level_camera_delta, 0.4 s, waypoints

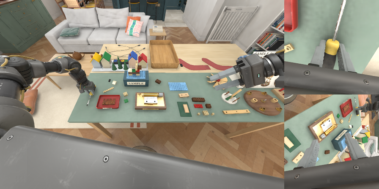R 300 285 261, -70 70 13, -69 -71 12, 56. L -426 641 472, 0 100 0, -100 0 1, 26. Base. Head 10 54. Camera 669, 0 81 58, 100 0 0

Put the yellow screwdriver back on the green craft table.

R500500500 L500513500500500500520 B500500500 E499500
